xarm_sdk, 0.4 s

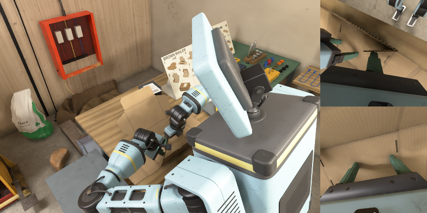R 441 -71 866, 19 0 -98, -1 -100 0, 90. L 392 54 895, -2 -45 -89, -19 88 -44, 0. Base. Camera -104 518 1760, 57 -52 -64, -69 -73 -1
right.set_servo_cartesian([441.4, -71.0, 866.3, -179.9, -11.0, -0.8])
right.set_gripper_position(692)
left.set_servo_cartesian([392.3, 54.0, 895.3, -153.7, -5.8, -170.4])
left.set_gripper_position(0)
base.move(0.0, 0.0, 0.0)

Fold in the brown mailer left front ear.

right.set_servo_cartesian([439.0, -73.5, 855.0, -179.9, -10.2, -0.3])
right.set_gripper_position(695)
left.set_servo_cartesian([389.2, 51.5, 896.6, -155.2, -4.6, -172.6])
